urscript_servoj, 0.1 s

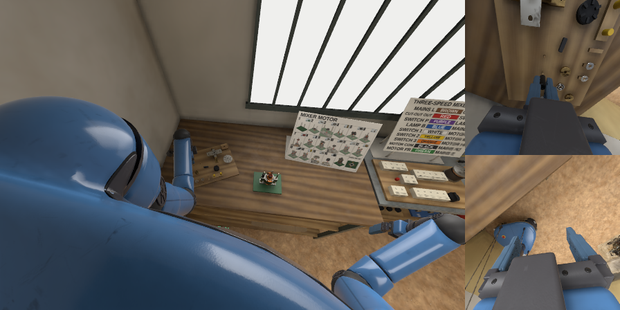R joints 31 15 99 0 -113 -31, 452 -441 202, 0 0 -100, 0 -100 0, 94. L joints 40 10 82 0 -92 -86, 399 486 73, 0 0 -100, -72 -69 0, 13. Torso joints 830. Base. Head 30 58. Camera 90 34 921, 46 27 -85, 50 -87 0
servoj([0.5447, 0.2582, 1.7212, -0.0001, -1.9797, -0.5448]) # right
rq_move(0) # right
servoj([0.7020, 0.1721, 1.4305, -0.0008, -1.5990, -1.5068]) # left
rq_move(220) # left
set_torso([0.830])
set_base([0.000, 0.000, 0.0000])
set_head([0.5234, 1.0115])

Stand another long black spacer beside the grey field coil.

servoj([0.5455, 0.2586, 1.7201, 0.0002, -1.9791, -0.5454]) # right
servoj([0.6818, 0.1693, 1.4493, -0.0011, -1.6142, -1.4867]) # left
rq_move(255) # left
set_base([0.000, 0.000, -0.0004])
